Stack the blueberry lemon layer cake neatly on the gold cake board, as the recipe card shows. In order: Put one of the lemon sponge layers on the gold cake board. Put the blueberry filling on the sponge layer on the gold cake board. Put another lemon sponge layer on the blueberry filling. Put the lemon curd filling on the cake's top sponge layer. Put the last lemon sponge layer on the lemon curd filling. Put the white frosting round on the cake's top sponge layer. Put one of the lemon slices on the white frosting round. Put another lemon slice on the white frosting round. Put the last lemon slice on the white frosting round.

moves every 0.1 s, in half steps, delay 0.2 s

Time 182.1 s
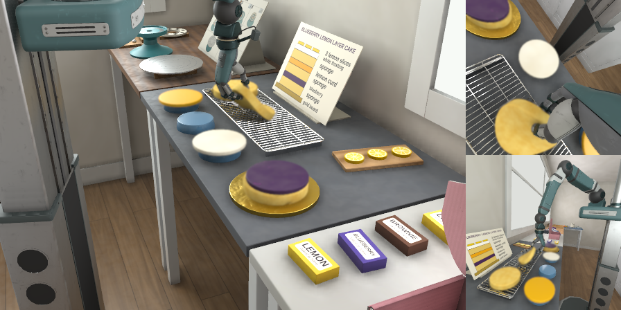C528 R504627586549580535435560454017t515530624i521560625m504562625e475487553

R518436493500502500500
R517452469500506500500t500503500
R520468437500512500500t500502500
R525478413500518500500t500501500
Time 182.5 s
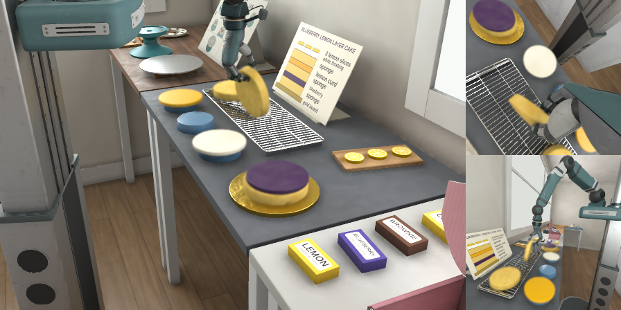C528 R509614587549580534434560454015t516530623i521560625m504561625e474478549

R528482399500522500500i500498500
R530484395500524500500t500501500i500499500
R530488395500524500500t500501500
R530490395500524500500t500501500
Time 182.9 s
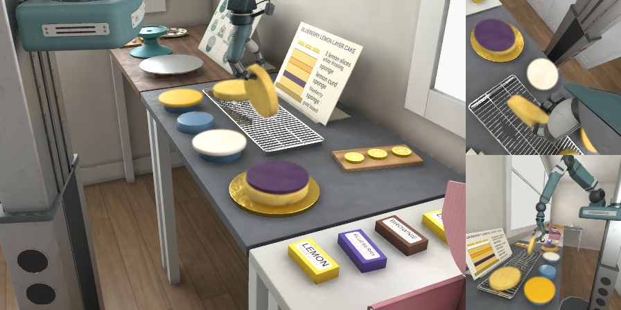C528 R514609570553580528429560463016t515530624i521560625m504561625e479470540

R530492395500526500500
R530494395500528500500t500501500
R528496395500530500500m500498500
R530498395500530500500
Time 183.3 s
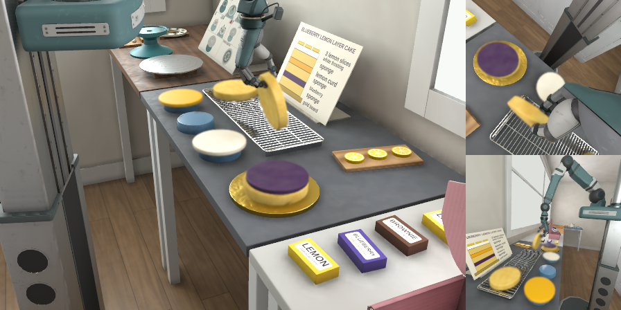C528 R520607549557580520424560474017t515529624i521560626m504561625e485466527

R530498395500530500500
R530500395500530500500
R532498395500532500500
R530498397500532500500
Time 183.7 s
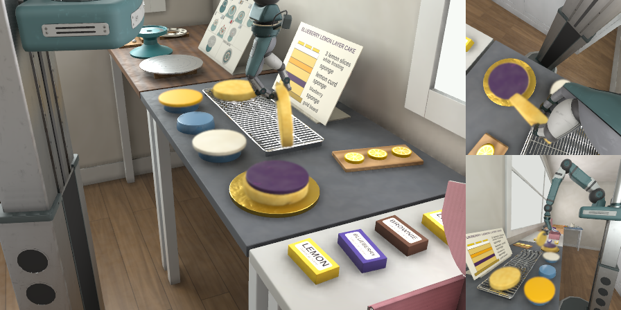C528 R527606523560580505420560493017t515528625i521560626m504561626e492464514

R527498403500530500500
R525500413500526500500
R520498435500518500500
R511498458500512500500
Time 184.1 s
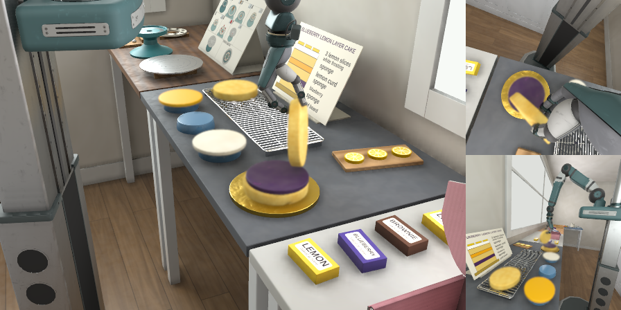C528 R534606500559580491421560512017t515528625i521560626m504561626e496464499

R507498480500508500500
R502500492
hold
hold
